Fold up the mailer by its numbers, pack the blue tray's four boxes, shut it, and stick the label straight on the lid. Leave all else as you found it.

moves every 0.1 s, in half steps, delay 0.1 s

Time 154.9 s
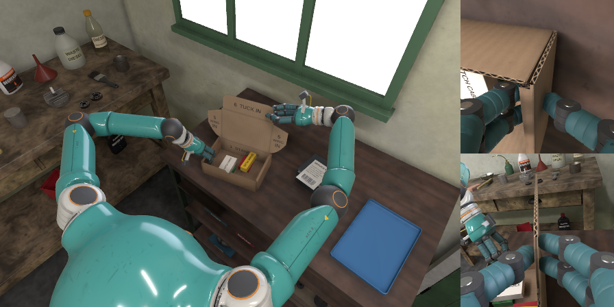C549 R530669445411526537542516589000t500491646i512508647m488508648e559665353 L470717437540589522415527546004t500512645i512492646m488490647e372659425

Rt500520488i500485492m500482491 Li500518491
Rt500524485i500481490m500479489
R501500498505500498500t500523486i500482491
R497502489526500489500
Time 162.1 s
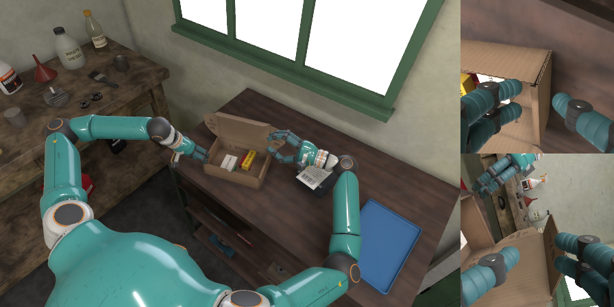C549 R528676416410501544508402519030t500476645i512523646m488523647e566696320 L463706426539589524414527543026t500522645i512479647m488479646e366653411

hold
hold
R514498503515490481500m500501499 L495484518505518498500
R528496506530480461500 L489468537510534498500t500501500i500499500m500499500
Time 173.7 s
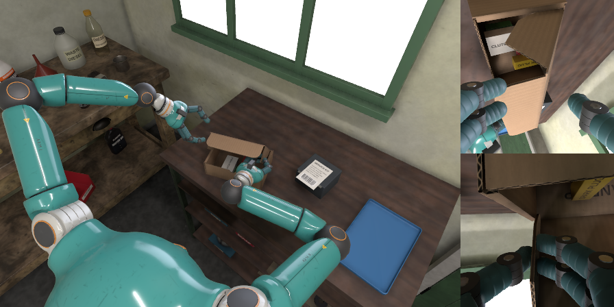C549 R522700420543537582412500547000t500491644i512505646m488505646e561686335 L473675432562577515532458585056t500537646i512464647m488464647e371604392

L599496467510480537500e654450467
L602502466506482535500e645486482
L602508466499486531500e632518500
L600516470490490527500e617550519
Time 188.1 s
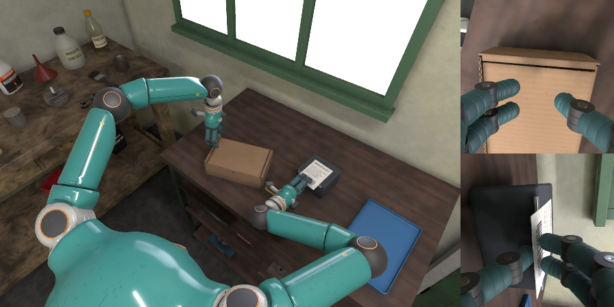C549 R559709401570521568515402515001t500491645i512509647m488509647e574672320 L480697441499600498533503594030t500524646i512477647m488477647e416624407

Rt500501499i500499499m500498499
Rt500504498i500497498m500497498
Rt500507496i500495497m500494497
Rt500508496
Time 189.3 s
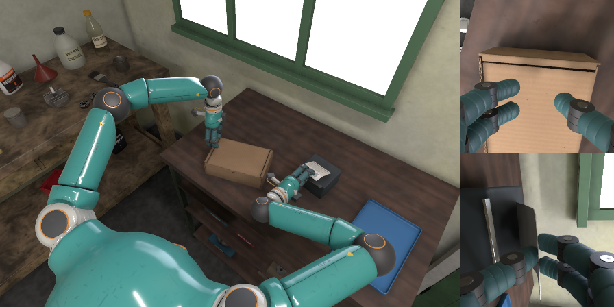C549 R559695401570519569514402513000t500493645i512507646m488507646e576665319 L480697441499600498533503594030t500524646i512477647m488477647e416624407

R491446504505480496500e512466470
R484464512504464497500e518468449
R477480517501448498500e525464423
R473494522498436499500e524464408
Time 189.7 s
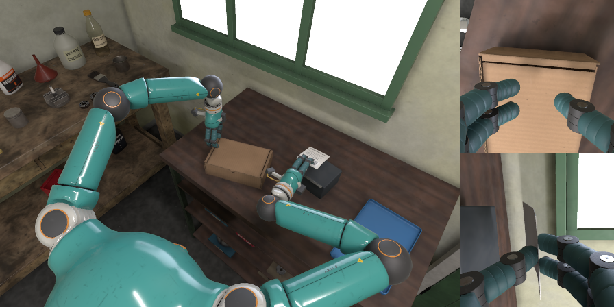C549 R556685403555515582508401512000t500493645i512507646m488507646e579657312 L480697441499600498533503594030t500524646i512477647m488477647e416624407

R471498525497432501500
R471498525499432502500
R472498526499430502500 L500498500
R472500526497430501500
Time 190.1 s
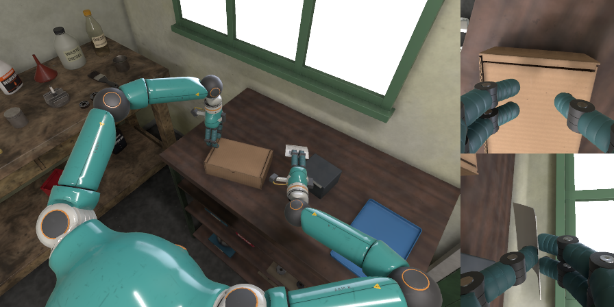C549 R548684409509516598501401516000t500493645i512507646m488507646e582651295 L480697441499600498533502594030t500524646i512477647m488477647e415624407

R476502524497440501500
R481504519497454501500
R482506517497458501500
R477508522498452499500
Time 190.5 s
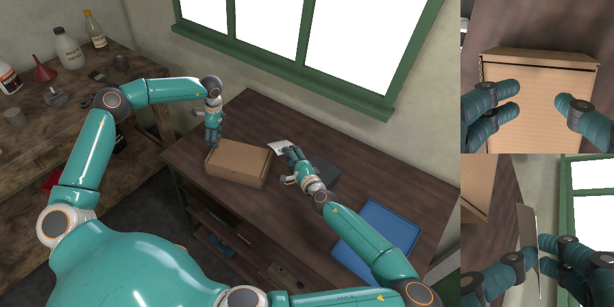C549 R542684414468518593494402517000t500493645i512507646m488507646e583655290 L480697441499600498533502594030t500524646i512477647m488477647e415624407

R471512525500444500500
R463516530502438501500
R455516533502432501500
R452516531502434501500
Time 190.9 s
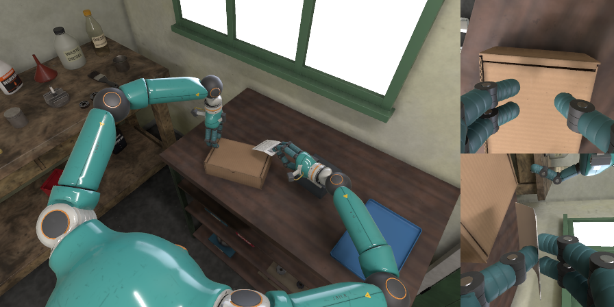C549 R534688419432518571488402514000t500493645i512507646m488507646e581676301 L480697441499600498533502594030t500524646i512477647m488477647e415624407

R452516531502440501500
R448522529500452500500
R440528527500468500500
R450526521501482498500
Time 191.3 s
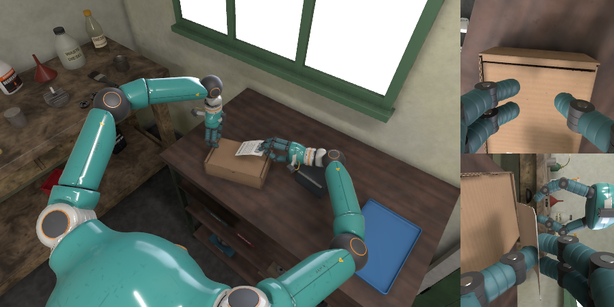C549 R522692425409517537484401507000t500493645i512507646m488507646e569682327 L480697441499600498533502594030t500524646i512477647m488477647e415624407

R476514510
hold
hold
hold
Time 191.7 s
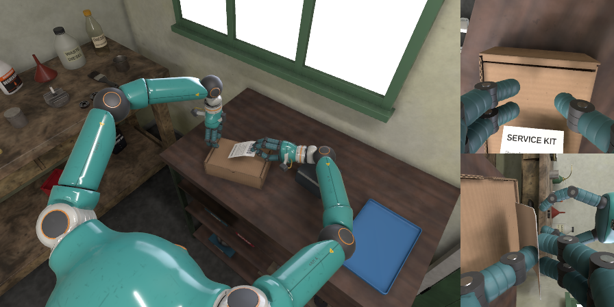C549 R517694427407518532483402505000t500493645i512507646m488507646e563683334 L480697441499600498533502594030t500524646i512477647m488477647e415624407

R487504507
R475508514500498500500
R473514513498498499500
R483520507497500494500i500493497m500495499
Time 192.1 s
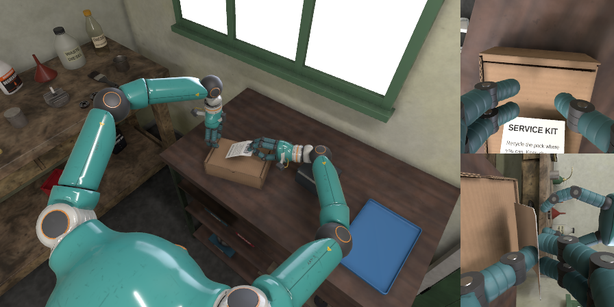C549 R513696429407518532483402505000t500493645i512507646m488507646e562683335 L480697441499600498533503594030t500524646i512477647m488477647e415624407

R495526502492500480500
R504528500488500467500
R503528499484500453500
R501524498482500445500
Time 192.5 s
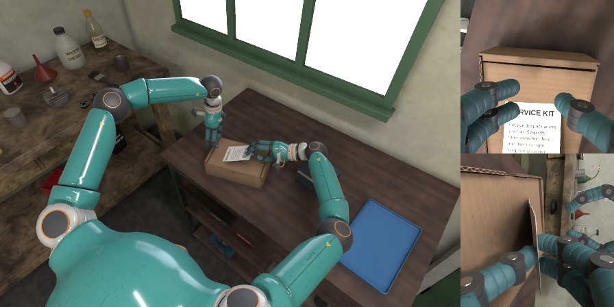C549 R512702429412537530465407512000t500493645i512506646m488507647e562680337 L480697441499600498533503594030t500524646i512477647m488477647e415624407

R503512499488500464500
R503504499494500486500
hold
hold
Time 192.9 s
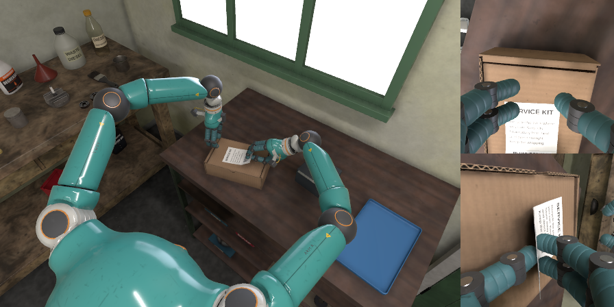C549 R513705429423558526445418518000t500493645i512506646m488507647e562670339 L480697441499600498533503594030t500524646i512477647m488477647e415624407

hold
hold
L536518488
L570538476e567522488
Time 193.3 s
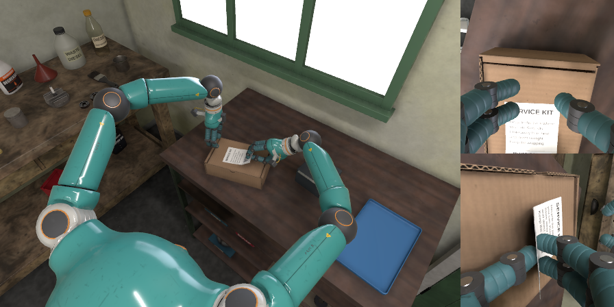C549 R513705429423558526445418519000t500493645i512506646m488507647e562670339 L481697441500600498533502594030t500524646i512477647m488477647e415624407

L570546474
L553542481
L528538490
L511526497
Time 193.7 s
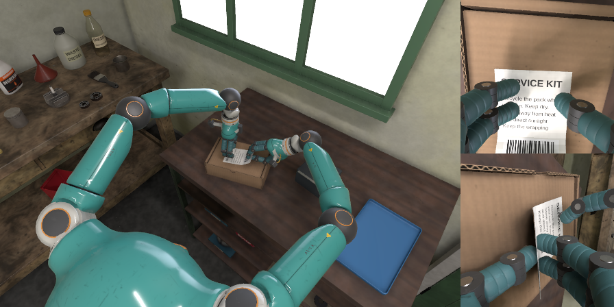C549 R513705429423558526445418519000t500493645i512506646m488507647e562670339 L495707435499600497533503594030t500524646i512477647m488477647e429630405

L503524499
Rt500505498i500496498m500496498 L501528498
Rt500502499i500499499m500499499 Lt500502501
Rt500499500i500501500m500501500 L499526497m500501500
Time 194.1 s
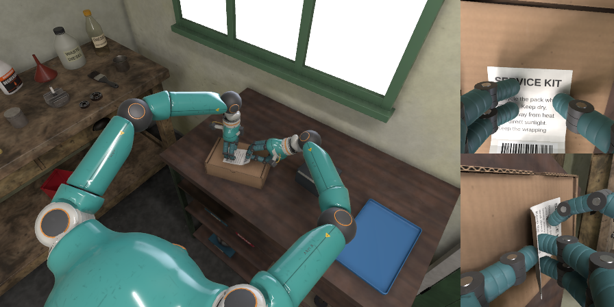C549 R513705429423558526445418518000t500493645i512506646m488507647e562670339 L495709436500600499533501594029t500522644i512477647m488476647e430632405

Rt500498500i500502500m500502500 Lt500503502
Rt500496500i500503500m500503500
Rt500496500i500505500m500505500 Lt500504502m500502500
Rt500494500i500506500m500506500 Lt500505502i500501500m500501500
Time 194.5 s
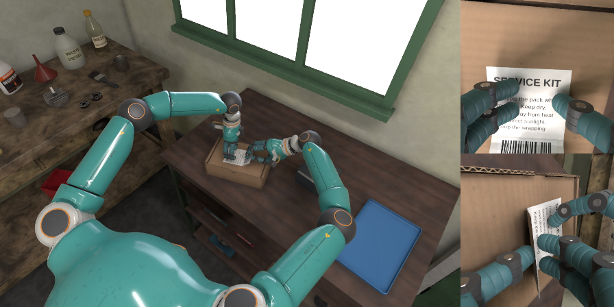C549 R513705429423558526445418518003t500489645i512509646m488509647e562670339 L496709436500600499533501594028t500522644i512476647m488477647e430632405

Rt500494500
Rt500495500 Lt500506503
hold
Lt500506503
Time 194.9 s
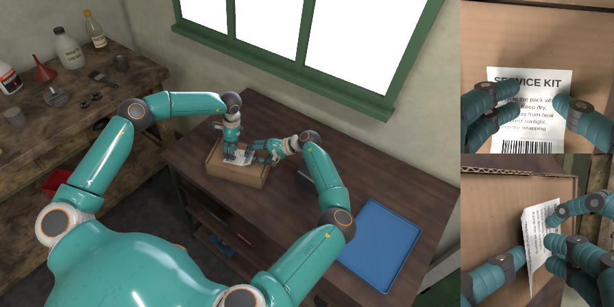C549 R513705429423558526445418518014t500483646i512514646m488514647e562670339 L496709436500600499533500594028t500522644i512477647m488477647e430632405

R506500501 Lt500507503
R509496500
R510494498
R513494498t500502499 Lt500508503
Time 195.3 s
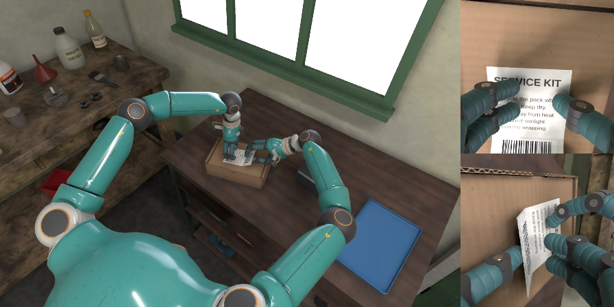C549 R513704428423558526445418518017t500480646i512514646m488515647e562670339 L496709436501600500533500594028t500522645i512477647m488477647e430632405

R515496497t500503499
R517496498t500505499 Lt500509504
R517496498t500505498
R517496498t500506498 Lt500510504
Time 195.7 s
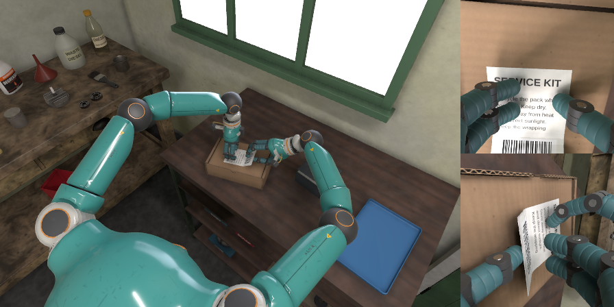C549 R514704428422558526445418518017t500481647i512514646m488515647e562670339 L496709436501600500533500594028t500522645i512477647m488477647e430631405

R519496499t500506497
R519494499t500506497 L496526500495500504500t500510503
R519494499t500506497 Lt500510503
R520494497t500506497
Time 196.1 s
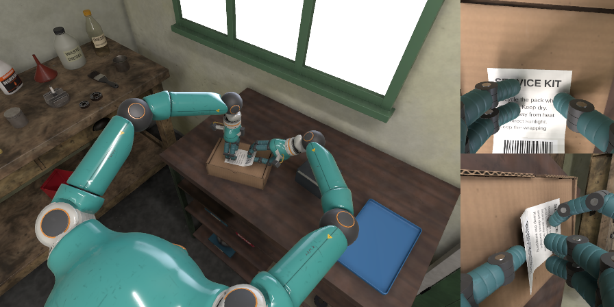C549 R515704427422557526445418518015t500482646i512514646m488515647e563670338 L497708435501600500533500594029t500523646i512477647m488477647e430631405

R522494496 L492528502t500510503
R525494495t500506497 L489528503
R531490494
R523494494500500500500t500499501 Lt500510502
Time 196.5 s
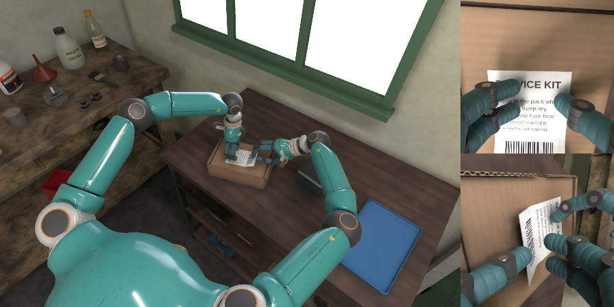C549 R520703426423558526445418518010t500487644i512514646m488515647e564669337 L497708435501600500534500594029t500524646i512477647m488477647e430631405

R525492495t500497502
R528492494
R520494497
hold
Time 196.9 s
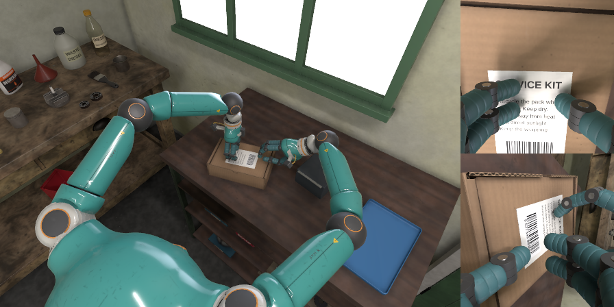C549 R525701424423557526445418518012t500485645i512514646m488515647e566668335 L497709435501600500534500594030t500524645i512477647m488477647e430631405

Rt500499500
hold
Lt500509503
hold
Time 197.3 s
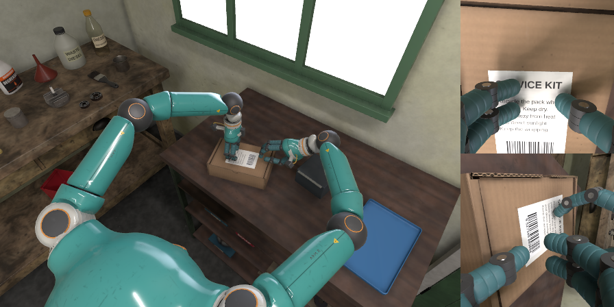C549 R525701424423557526445418518013t500484645i512514646m488515647e566668335 L497709435501600500534500594030t500524645i512477647m488477647e430631405

R499504506 Lt500508503
hold
hold
Lt500508503
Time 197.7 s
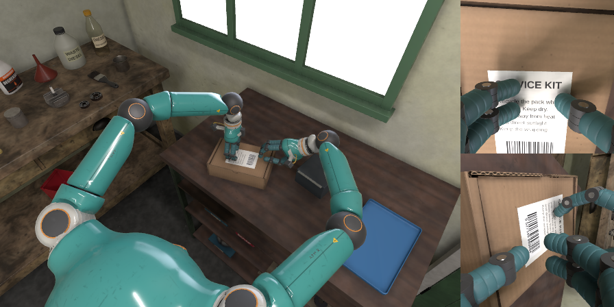C549 R525701424422557526445418518013t500484645i512514646m488515647e565668335 L497709435501600500534500594029t500524645i512477647m488477647e430631405

hold
Lt500507503
R510496503t500498500i500502501m500502500 L489526503498498504500
R526486498 L492526502504498502500
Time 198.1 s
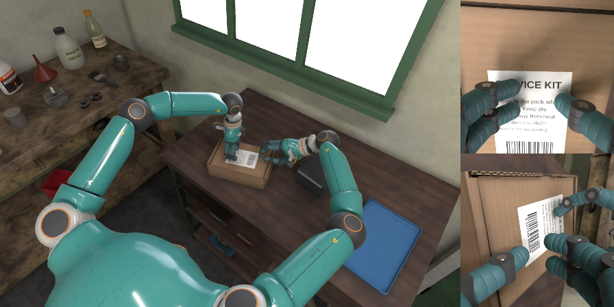C549 R525701424422558526445418518013t500484645i512514646m488515647e565668335 L497709435501600500534499594029t500524645i512477647m488477647e430631405

R538478493500498500500t500497500i500504500m500503500 L493526501506498501500
R540476492 L496524500509496500500t500507502m500499500
R540476492t500497500i500504500m500503500 L497514501507496499500
R539476491499498497500m500503500 L504496502i500497501
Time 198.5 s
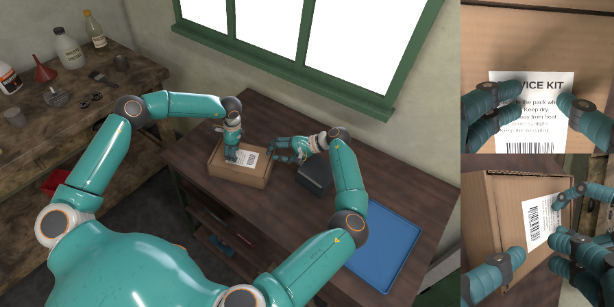C549 R533696423422557526445418518019t500481645i512518646m488518647e566665335 L497709434503600507532492594031t500527647i512479645m488479645e429628404

R540474489497498496500t500496500i500504500m500504500 L518486496t500501500m500497502
R538474488497500496500 L537486486t500496499
R537474486498500495500t500496500i500504500m500504500 L539496482t500494498
R537474486498500495500 L527512487i500501500m500501499
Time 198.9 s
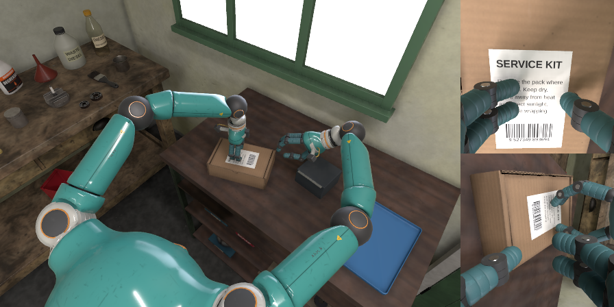C549 R542690420424560525443420518027t500477645i512521646m488521647e567661334 L502706433502600507532492595035t500528647i512477646m488476647e432628403

R538474488t500496500i500504500m500504500 L514520494i500501500m500501499
R538474488497500496500 L505524498
R537474486498500495500t500496500i500504500m500504500 L502522501
R538476488498500495500 L501522503i500499501
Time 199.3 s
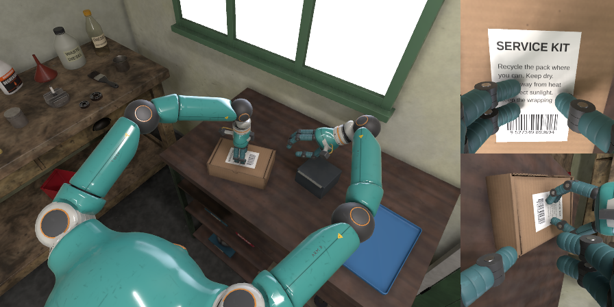C549 R550683417426563524440422519035t500473645i512525647m488525647e566656334 L505709431502600507532492595029t500525646i512478646m488478646e436630402

R532484492 L504512502m500499502
L507496499m500498502
R504500502 L521486495i500498502
L539484487
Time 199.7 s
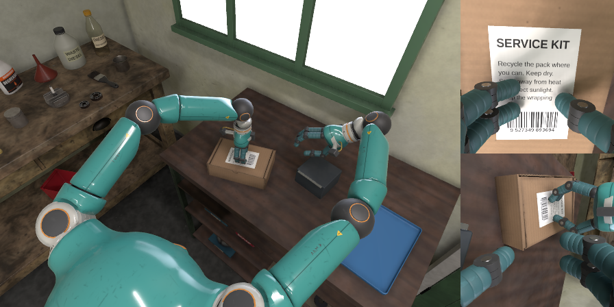C549 R555680416427564523439423520040t500471645i512528647m488528647e566653335 L506708431502600507532493595030t500525646i512477647m488477647e436631401

L540496485i500501500
L526514489
L515522497i500501499m500501499
L506522501
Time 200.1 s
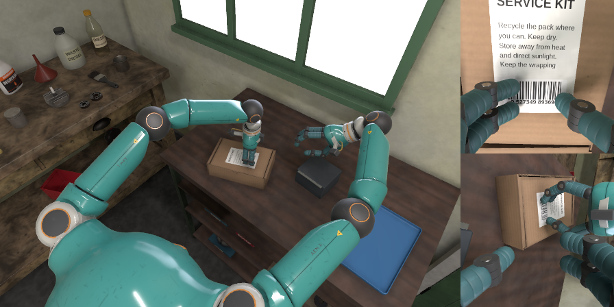C549 R555680416427564524439423520040t500471645i512528647m488528647e565653335 L513708429502600507532492595031t500525646i512477647m488477647e443634398

R500502500 L502522501
L501522503
Lm500499502
Li500498502m500498502
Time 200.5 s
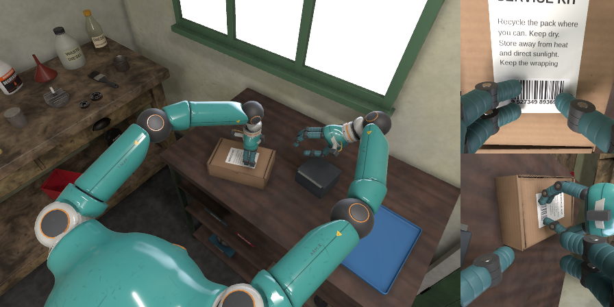C549 R555680415427564524439423520040t500471645i512528647m488528647e565653335 L513709428502600507532493595029t500524646i512479645m488478645e444635398

Li500497502
Lm500498503
Li500497503
Lm500497503
